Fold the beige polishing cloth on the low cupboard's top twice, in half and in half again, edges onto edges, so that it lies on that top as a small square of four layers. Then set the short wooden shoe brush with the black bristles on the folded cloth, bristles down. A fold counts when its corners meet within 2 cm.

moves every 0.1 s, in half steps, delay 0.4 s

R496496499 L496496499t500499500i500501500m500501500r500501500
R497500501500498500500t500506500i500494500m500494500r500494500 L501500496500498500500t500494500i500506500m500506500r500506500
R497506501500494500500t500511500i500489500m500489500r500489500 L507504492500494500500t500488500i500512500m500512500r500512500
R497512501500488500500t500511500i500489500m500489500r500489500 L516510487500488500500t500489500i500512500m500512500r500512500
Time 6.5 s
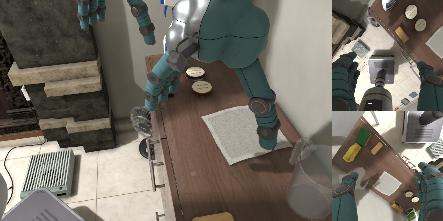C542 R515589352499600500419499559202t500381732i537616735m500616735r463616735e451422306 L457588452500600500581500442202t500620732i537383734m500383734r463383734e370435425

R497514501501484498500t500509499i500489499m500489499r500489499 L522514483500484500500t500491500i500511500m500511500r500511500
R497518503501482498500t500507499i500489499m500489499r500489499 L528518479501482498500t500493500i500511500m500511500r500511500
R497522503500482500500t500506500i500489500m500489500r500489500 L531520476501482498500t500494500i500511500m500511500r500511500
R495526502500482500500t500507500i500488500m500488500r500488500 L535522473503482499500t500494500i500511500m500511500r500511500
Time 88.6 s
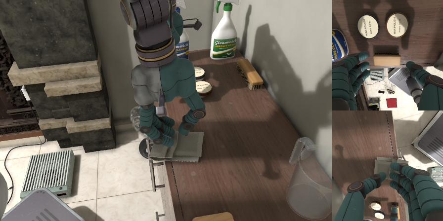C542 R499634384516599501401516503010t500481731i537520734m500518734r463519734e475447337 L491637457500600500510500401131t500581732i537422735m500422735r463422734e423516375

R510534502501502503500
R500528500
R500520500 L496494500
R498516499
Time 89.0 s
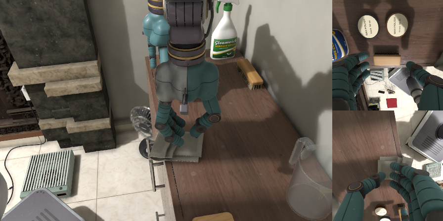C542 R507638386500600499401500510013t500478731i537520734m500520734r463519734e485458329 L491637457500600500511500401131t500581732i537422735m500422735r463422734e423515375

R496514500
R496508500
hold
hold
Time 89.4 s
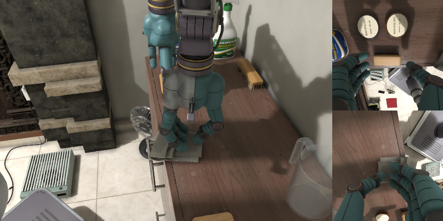C542 R509645386498600498401498511013t500478731i537520734m500520734r463519734e488464330 L491637457500600500510500401131t500581732i537422735m500422735r463422734e423515375

Rt500500501
R502498501500498500500
R515498506500492500500
R529498509500486500500r500501500
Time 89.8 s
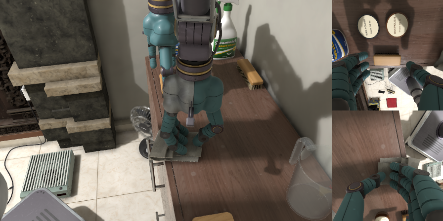C542 R509648387499600499401499511013t500478731i537520734m500519734r463519734e489466331 L491637457500600500511500401131t500581732i537422735m500422735r463422734e423515375

R536498512500482500500
R540500514500482500500t500498501i500499501m500500501
R538500513501482498500i500500501
R538498513501482498500
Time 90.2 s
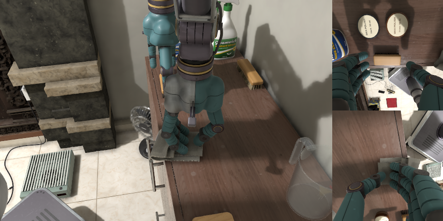C542 R510648387499600499400499510013t500479732i537520734m500520734r463519734e489466331 L491637457500600500511500401131t500581732i537422735m500422735r463422734e423515375

R539498511501482498500m500499500r500500501
R533500509503484499500
R517500505t500498500i500499499
hold
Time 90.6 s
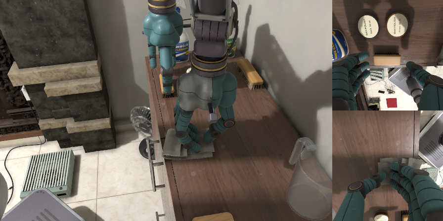C542 R519648390498600498400498495013t500479732i537520735m500520735r463520734e492472329 L491637457500600500510500401131t500581732i537422735m500422735r463422734e423515375

Rm500499499
hold
R498494499t500497500r500499499
R500482500501500498500t500497501
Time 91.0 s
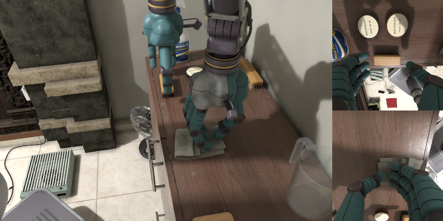C542 R525648392497600499401497484012t500479732i537520735m500519735r463520735e494476327 L491637457500600500511500401131t500581732i537422735m500422735r463422734e423515375

R500470500501498496500t500498501
R498464499m500501500 L496496499
R494466498501500496500t500501499r500501500
R496478499t500502499
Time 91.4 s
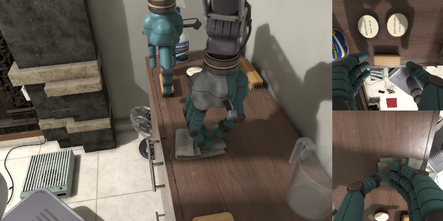C542 R525648392498600499401498485013t500478732i537519734m500519734r463519735e493475327 L491637457500600500511500401131t500581732i537422735m500422735r463422734e423515375

hold
Rt500501500
hold
R494492500t500496500i500505500m500504500r500504500
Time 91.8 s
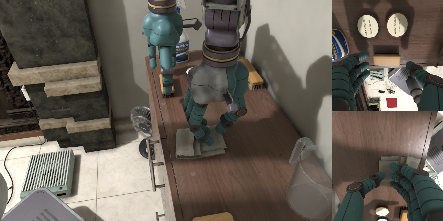C542 R526642392501600500401501484015t500476732i537519734m500519734r463519734e491469326 L491637457500600500511500401131t500581732i537422735m500422735r463422734e423515375

R484482498t500490500i500511500m500510500r500510500
R476474495499500497500t500485500i500515500m500515500r500515500
R471472492500500496500t500483500i500517500m500517500r500517500
R465474495501500496500t500482500i500518500m500518500r500518500
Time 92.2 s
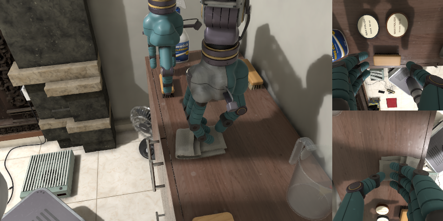C542 R526641392501600500401501484014t500478732i537519734m500519734r463519734e491469326 L491637457500600500511500401131t500581732i537422735m500422735r463422734e423515375

R463480491501500498500t500482500i500518500m500518500r500518500
R461486491499500497500t500481500i500518500m500518500r500518500
R460492492t500484500i500515500m500515500r500515500
R460496492
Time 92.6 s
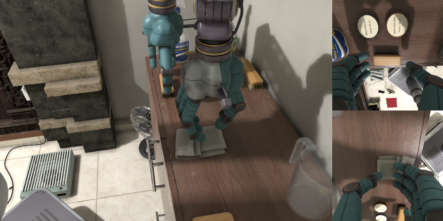C542 R522637391503600500401503484042t500464732i537534734m500534734r463534734e488463326 L491637457500600500511500401131t500581732i537422735m500422735r463422734e423515375

R463500489500500500500
R468500494
R480498496
hold
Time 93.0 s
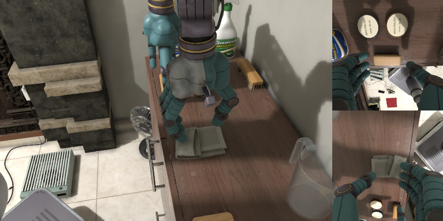C542 R514635390505600501401506484085t500443732i537556734m500556734r463556734e484457327 L491637457500600500511500401131t500581732i537422735m500422735r463422734e423515375

R498496499498500499500
hold
hold
hold
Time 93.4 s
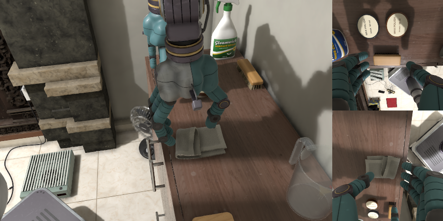C542 R508635388506600501401506484094t500438732i537560734m500560734r463560734e482454328 L491637457500600500510500401131t500581732i537422735m500422735r463422734e423515375

hold
hold
hold
hold
hold
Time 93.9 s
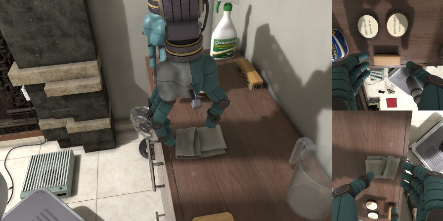C542 R508635388506600501401506484094t500438732i537560734m500560734r463560734e482454329 L491637457500600500510500401131t500581732i537422735m500422735r463422734e423515375

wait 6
R494514504500500504500
R491530507501500509500
R491538507498500510500
R494532504500500506500
R492526503500500504500
R489520500
R486508497
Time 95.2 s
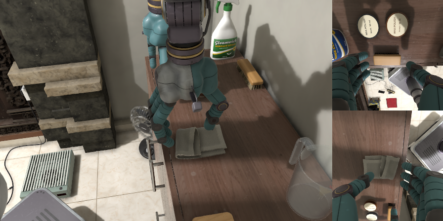C542 R507637389504600501401504484094t500438732i537560734m500560734r463560734e485459329 L491637457500600500511500401131t500581732i537422735m500422735r463422734e423515375

R482500497
R479490498
R476486495501500498500
R476482495501500496500
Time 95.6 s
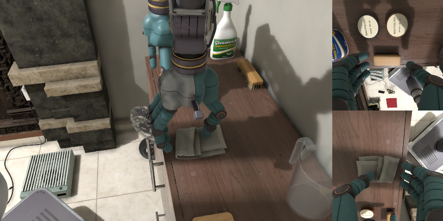C542 R506646390498600500401498484094t500438732i537560734m500560734r463560734e489465330 L491637457500600500510500401131t500581732i537422735m500422735r463422734e423515375

R472482495500500496500
R469480496500500496500
R467482495500500494500e487480512
R464484494501500492500e483478521
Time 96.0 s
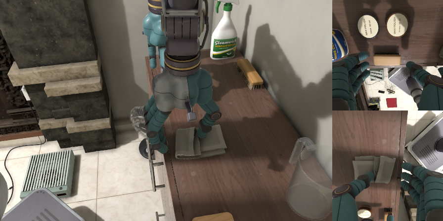C542 R502645389499600500401499484094t500438732i537560734m500560734r463560734e487463331 L491637457500600500511500401131t500581732i537422735m500422735r463422734e423515375

R456488491499500491500
R454490492500500489500
R452496491500500489500
R453502489500500489500
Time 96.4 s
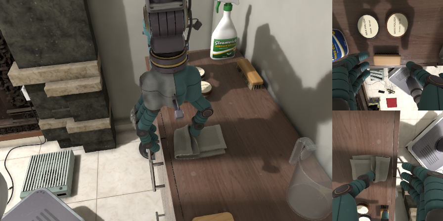C542 R498642389503600501401503484094t500438732i537560734m500560734r463560734e483456334 L491637457500600500511500401131t500581732i537422735m500422735r463422734e423515375

R453508488501500487500 L498496499
R455514488502500486500
R457516489502500486500
R458518492502500484500
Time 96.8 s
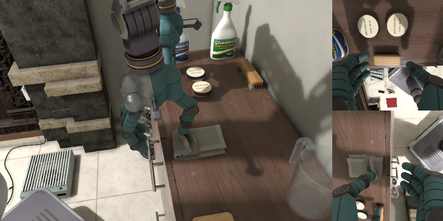C542 R488640387512599503402512484094t500438732i537560734m500560734r463560734e477450341 L491637457500600500511500401131t500581732i537422735m500422735r463422734e423515375

R458520492503500482500
R463522491502500484500
R466520493502500486500
R478510495501500492500
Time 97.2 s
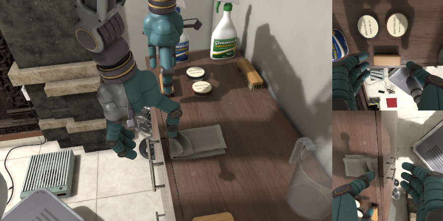C542 R480643385523597504404524485094t500438732i537560734m500560734r463560734e481456343 L491637457500600500511500401131t500581732i537422735m500422735r463422734e423515375

hold
hold
hold
R498498499
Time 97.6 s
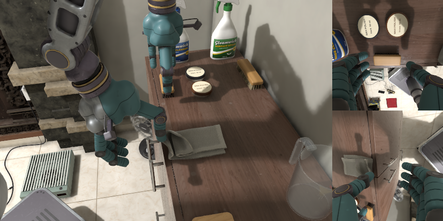C542 R473648384536593506408536486094t500438732i537560734m500560734r463560734e487469349 L491637457500600500511500401131t500581732i537422735m500422735r463422734e423515375

hold
hold
hold
R494476493499500504500
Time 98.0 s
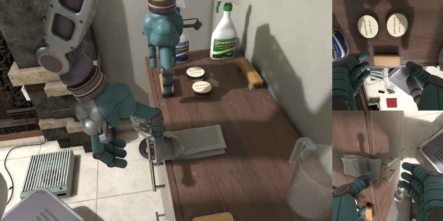C542 R472648384537593506408537486094t500438732i537560734m500560734r463560734e487471349 L491637457500600500510500401131t500581732i537422735m500422735r463422734e423515375

R494456489499500508500
R501446487498500510500
R510448485497500512500
R529454486496500516500
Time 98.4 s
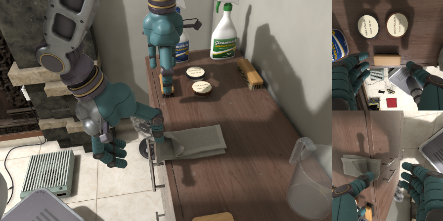C542 R472648384536593506408537485094t500438732i537560734m500560734r463560734e487471349 L491637457500600500511500401131t500581732i537422735m500422735r463422734e423515375

R548460487498500516500
R559474494498500514500
R562486497497500512500
R564500502498500510500
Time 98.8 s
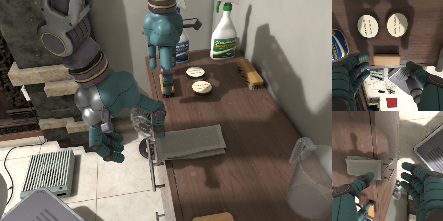C542 R472639381530595505406530485094t500438732i537560734m500560734r463560734e481456342 L491637457500600500511500401131t500581732i537422735m500422735r463422734e423515375

R561508505499500508500
R544520503
R526530500498500499500
R507536499
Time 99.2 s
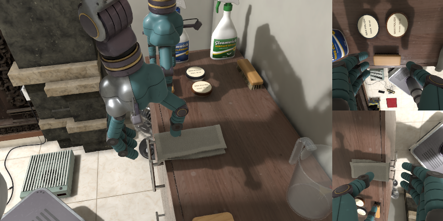C542 R485634379517599503403517484094t500438732i537560734m500560734r463560734e474444336 L491637457500600500511500401131t500581732i537422735m500422735r463422734e423515375

R494536498
R479528494
R469518492501500496500
R462508493502500494500
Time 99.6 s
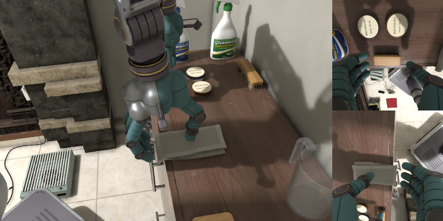C542 R494640379513599502402513484094t500438732i537560734m500560734r463560734e476448340 L491637457500600500510500401131t500581732i537422735m500422735r463422734e423515375

R460506492501500492500
R457508494503500488500
R458510496502500484500
R460510499503500482500
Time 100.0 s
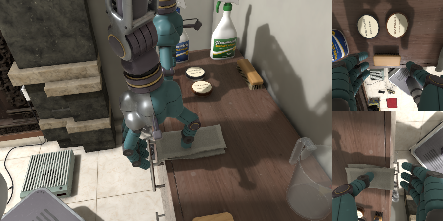C542 R490647378515599502402515484094t500438732i537560734m500560734r463560734e480454340 L491637457500600500511500401131t500581732i537422735m500422735r463422734e423515375

R459510501504500480500
R458514502505500478500
R461516506503500476500
R462516508503500476500
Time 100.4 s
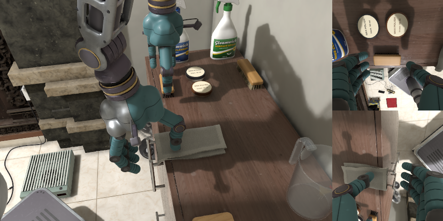C542 R482649378525597504405525484094t500438732i537560734m500560734r463560734e485461337 L491637457500600500511500401131t500581732i537422735m500422735r463422734e423515375

R467514508503500477500
R479508504502500486500
hold
hold
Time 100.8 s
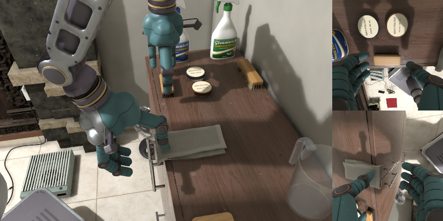C542 R476651379539592506409540485094t500438732i537560734m500560734r463560734e491476344 L491637457500600500511500401131t500581732i537422735m500422735r463422734e423515375

hold
R499496502500500496500t500503500i500498500m500497500r500497500
R500498504501500492500t500508500i500492500m500492500r500492500
R500498504502500490500t500512500i500488500m500488500r500488500
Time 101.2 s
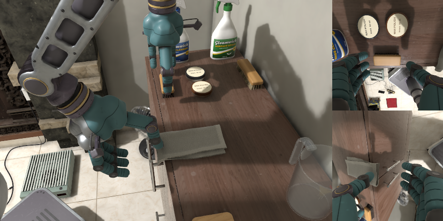C542 R472653380549587508414550486094t500438732i537560734m500560734r463560734e493489353 L491637457500600500510500401131t500581732i537422735m500422735r463422734e423515375

R501498503502500490500t500512500i500488500m500488500r500488500
R500498504502500490500t500502500i500500501m500499500r500499500
R502498505502500490500t500505499i500498500m500498500r500498500
R502498505501500487500t500504500i500496500m500497500r500497500
